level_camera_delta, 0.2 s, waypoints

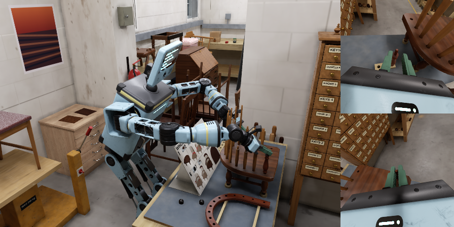R 466 700 1141, 85 53 -1, -1 -1 -100, 8. L 468 818 1555, 58 53 -62, -72 0 -69, 26. Base. Camera 1755, -1 39 92, 100 2 0

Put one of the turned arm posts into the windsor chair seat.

R500504500500500500493 L500500500 B500500500
